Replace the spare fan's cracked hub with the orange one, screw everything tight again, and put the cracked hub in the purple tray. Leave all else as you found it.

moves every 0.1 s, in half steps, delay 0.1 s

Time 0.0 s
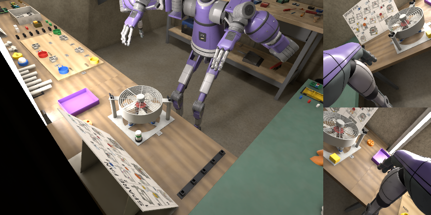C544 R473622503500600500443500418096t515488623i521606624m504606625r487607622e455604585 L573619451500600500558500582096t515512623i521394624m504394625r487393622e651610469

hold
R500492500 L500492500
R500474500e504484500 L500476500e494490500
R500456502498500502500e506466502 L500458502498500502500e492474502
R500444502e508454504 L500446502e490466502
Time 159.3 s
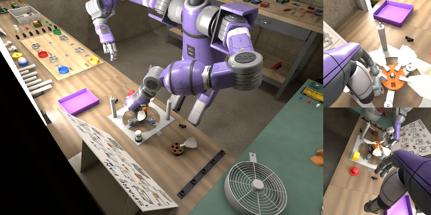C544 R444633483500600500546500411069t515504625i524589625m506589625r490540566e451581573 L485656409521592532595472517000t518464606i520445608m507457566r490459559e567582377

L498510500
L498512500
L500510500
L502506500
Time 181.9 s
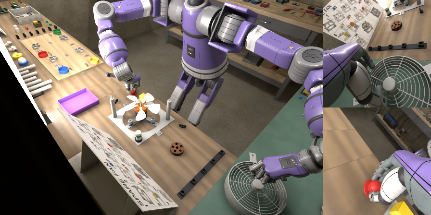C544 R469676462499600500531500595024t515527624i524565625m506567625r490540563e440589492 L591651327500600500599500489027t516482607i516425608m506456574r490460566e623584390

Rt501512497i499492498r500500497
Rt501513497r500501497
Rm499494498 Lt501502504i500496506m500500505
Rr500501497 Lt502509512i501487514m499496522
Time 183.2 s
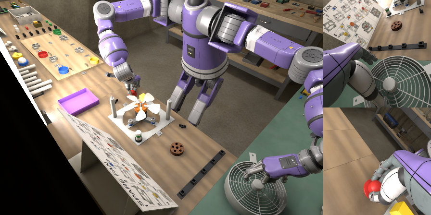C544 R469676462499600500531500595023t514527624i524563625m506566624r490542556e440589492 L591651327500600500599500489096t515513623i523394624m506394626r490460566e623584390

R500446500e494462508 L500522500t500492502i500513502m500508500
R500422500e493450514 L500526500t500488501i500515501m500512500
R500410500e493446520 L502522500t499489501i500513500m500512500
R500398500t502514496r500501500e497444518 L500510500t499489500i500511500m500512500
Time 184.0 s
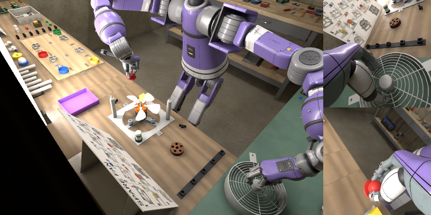C544 R470645461499600499531501595022t515528624i523564625m506566625r490543556e439570497 L591655327500600500599500489059t515492625i523420626m506416626r490460566e622585389

R533478406 Lt500497500m500504500
R539498396e551514407 Lt500497500m500502500
R539500396e560514409 Li500502500
R539500396e566518413 Lt501495499i500503499m500504499r500500498
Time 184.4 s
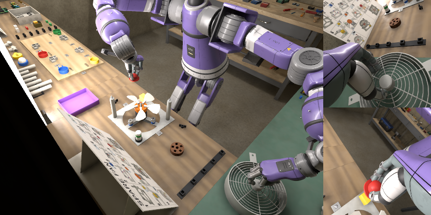C544 R476638443500600501531499595022t515527624i523564625m506565625r490543556e447569482 L591656327500600500599500489046t515485625i523424626m506423626r490460566e622584389

R535504402e570522418 Lt500499500i500501500m500501500r500501500
R532516410e569536429 Lt500499500i500499500r500500501
R525530431e555550447 Lm500498500r500500501
R514544459e531560472 Lm500499500
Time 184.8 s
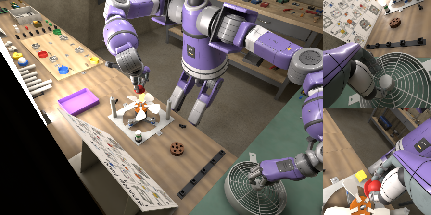C544 R483638423500600501531499595022t515527624i523563625m506565625r490543556e462574465 L591655327500600500599500489042t515482624i523425625m506425625r490460566e622584389

R503546488e508550492
R498532500
hold
hold
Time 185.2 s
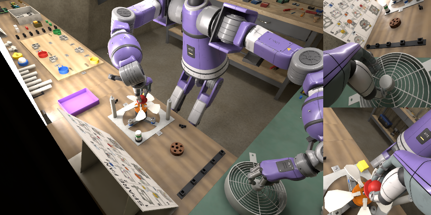C544 R485647418500600501531499595022t515527624i523564625m506565625r490543556e466584461 L591655327500600500599500489043t515482625i523425625m506424625r490460566e622585389

hold
R494504502
R490508502500502498500e492514506
R492510502e492520506
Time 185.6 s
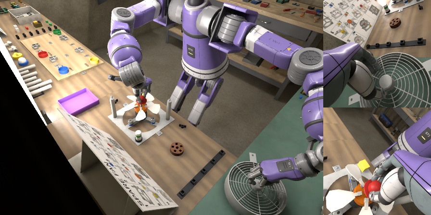C544 R484647418500600500531500595022t515527624i523564625m506565625r490543556e465584461 L591655327500600500599500489043t515482625i523425625m506424625r490460566e622585389

R496510500e496520504
R500510500e500516502
R500510500e500516502
R500506500e500514502
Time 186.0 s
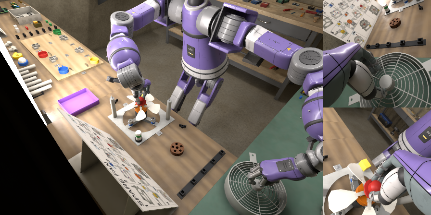C544 R484649418501600500531500595022t515527624i523563625m506565625r490543556e465588462 L591655327500600500599500489043t515482625i523425625m506424625r490460566e622584389

R500506500e500514500
R500506498
R500506500
R500506500
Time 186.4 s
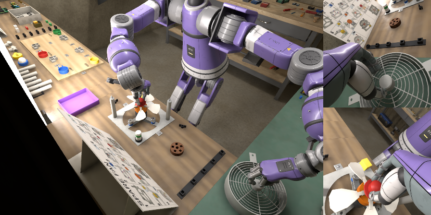C544 R484651418501600500531500595022t515527624i523563625m506565624r490543556e465590462 L591655327500600500599500489043t515482625i523425625m506424625r490460566e622585389

hold
hold
R500500500
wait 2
R500500500500546500500t503531488i498483493m500486494
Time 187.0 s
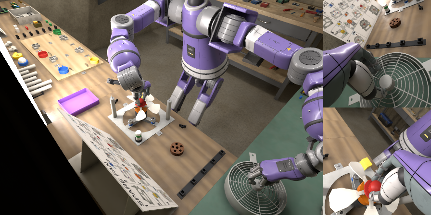C544 R484651418501600500531500595022t514527624i523563625m506565625r490543556e465591462 L591655327500600500599500489043t515482625i523425625m506424625r490460566e622585389

R500500500500592500500t506545476i497475489m499478490
R498500500500614500500t507547474i496474488m499477489e437512559
R498498500502618500500t510547474i493475488m500475488
R502498500500618498500t510542478i491483492m503476488e428504586
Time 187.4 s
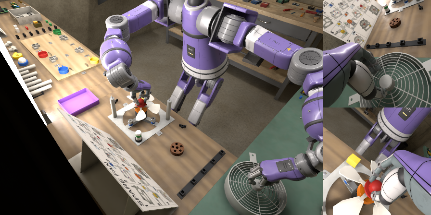C544 R483652418499600500581501559015t511531623i528557623m500565624r490543556e454594473 L591655327500600500599500489043t515482625i523425625m506424625r490460566e622584389

R502498496500616498500t508535484i493484493m505480491r500500499
R500498496500616498500t508530488i493486494m502482493e439494595
R500498496500614500500t508522493i493488496m499486495
R498498494498604500500t506514496i494490496m502489496e462470574
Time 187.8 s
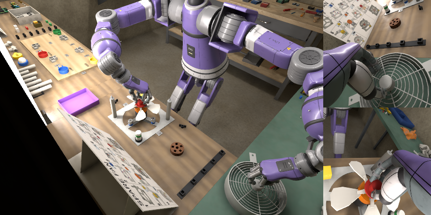C544 R484652418500600501599500489017t512531623i527560625m505567625r490543555e444594487 L591655327500600500599500489043t515482625i523425625m506424625r490460566e622584389

R498498492498598500500t505509498i496492498m502491497e473448555
R496498494498586500500t502506499i497494498m502494498e485438531
R496498496500576500500t500508498
R494500498500564500500t498515496i497489496m500492497r500500501e500446504
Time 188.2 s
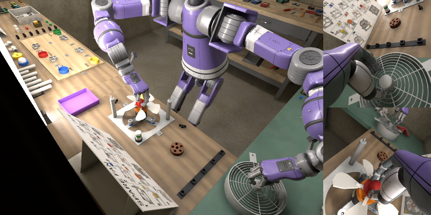C544 R485652418500600500564500423022t518528625i525563626m506566625r490543555e437582499 L591655327500600500599500489043t515482625i523425625m506424625r490460566e622584389

R496500498500562500500t499522493i496485495m500488495
R496500500500568502500t500526491i496484494m500486494
R494500498500578502500
R494500498500584502500
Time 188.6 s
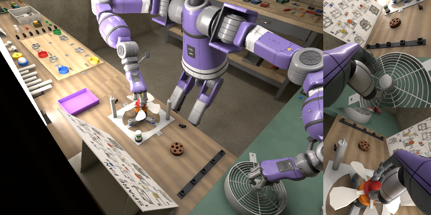C544 R485652418501600501529501404020t516529624i524562625m506566625r490543556e438578499 L591656327500600500599500489043t515482625i523425625m506424625r490460566e622585389

R492500498500596502500e514534463
R492500500500610502500e527528437
R492500500502618502500e540528418
R494500502502620502500t501524492i497485495m499487495e552532411
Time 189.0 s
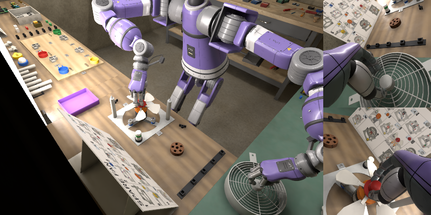C544 R485652418502600500463501407020t516529624i524562625m507566625r490543556e440585492 L591655327500600500599500489043t515482625i523425625m506424625r490460566e622584389

R494500502502618504500
R496500504504616504500e564514415
R498502506504616502500t500523492i497488495m500489495e566474419
R498502506504612502500t499518495i497491497m500491497e566450427
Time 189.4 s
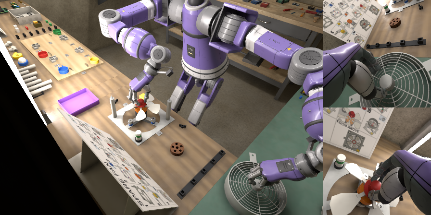C544 R484652417502600499403501475020t517528625i525562625m506565625r490543556e454589471 L591656327500600500599500489043t515482625i523425625m506424625r490460566e622585389

R498500506504574502500t500507498i499496499m500496499e546460454
R500500504t500499500i500500501m499500500
R500500504502502502500t500499500i500501500m500501500
R500500504502490502500t500499500i500502500m500502500
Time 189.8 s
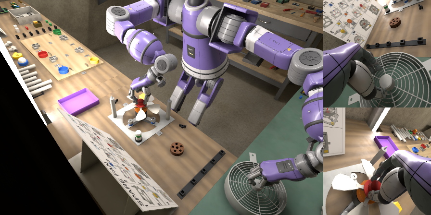C544 R484652417501600499402501518022t517527625i525563626m506566625r490543556e460584465 L591656327500600500599500489043t515482625i523425625m506424625r490460566e622585389

R500500502502454500500t499499500i500502499m500503500
R500500500500412500500t499496500i500505500m500505500r500499501e462468538
R498498502498390502500t498496499i499506499r500498505
R498498502498384502500t499498500i499505500m500501500r500499505e447460565
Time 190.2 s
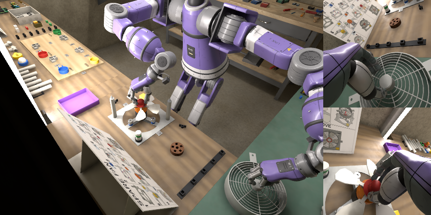C544 R484652417501600500401501487028t517525625i525566626m506569625r490543556e456581469 L591656327500600500599500489043t515482625i523425625m506424625r490460566e622585389

R500500500500384500500i499502500r500499505
R500500500500384500500t499501500r500499505e446472583
R498500500498386500500r500499504
R498498500498386500500r500499503e467468572
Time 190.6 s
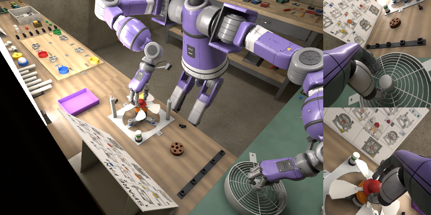C544 R484652418500600501443501418033t516522625i524571626m506570625r490541563e445574483 L591656327500600500599500489043t515482625i523425625m506424625r490460566e622585389

R498498500498394500500
R500500500500402500500r500500501e511434511
R500502498500420498500
R498496494498446498500
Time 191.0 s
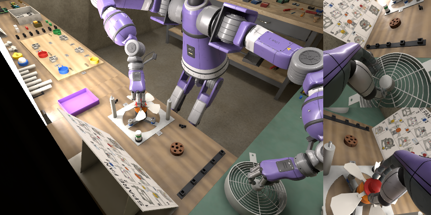C544 R485652419500600501517501401032t515523624i524571626m506570625r490540566e442565493 L591655327500600500599500489043t515482625i523425625m506424625r490460566e622584389

R496496494498466500500e531458476
R498498496498476500500
R498500500498476500500
R498500500500474500500
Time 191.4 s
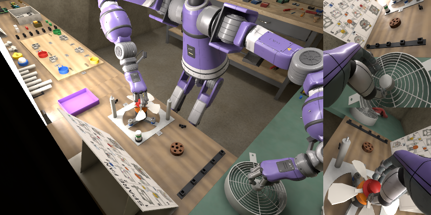C544 R484652418500600500546500411032t515523624i524571626m506570625r490540566e447556489 L591656327500600500599500489043t515482625i523425625m506424625r490460566e622584389

R500500502500474500500
R500500500500474500500e475566521
R500500500500474500500
R500502500500458500500e485582511
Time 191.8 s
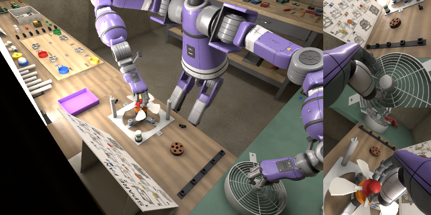C544 R484652418500600500563500422032t515523624i524571626m506570625r490540566e440572495 L591655327500600500599500489043t515482625i523425625m506424625r490460566e622584389

R498500498500430500500e494608496
R498502500500408500500
R498500500498394500500
R502500500498386500500
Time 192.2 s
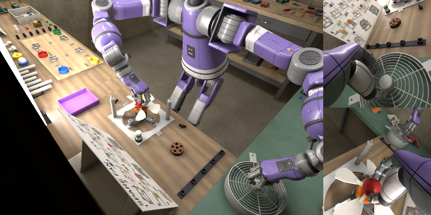C544 R484652418500600500590500456032t515523624i524571626m506570625r490540566e440587493 L591655327500600500599500489043t515482625i523425625m506424625r490460566e622585389

R502500500500386502500e559512407
R504500500500382502500t500504500i500495500m500496500
R502502500498384502500t500505500i500494500m500495500e574492410
R502504500498382502500t500505500i500494500m500495500
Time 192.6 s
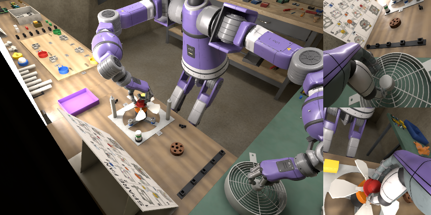C544 R484651418501600500594499535031t515524624i524570626m506569625r490540566e451592476 L591655327500600500599500489043t515482625i523425625m506424625r490460566e622584389

R500500500498384504500t500502500i500499500m500499500
R500500500500400506500t501518494i499492497m500492496r500500499
R500500498500442504500t503537484i497483493m499484492r500500497
R500500498500494504500t505550471i496475489m499477487
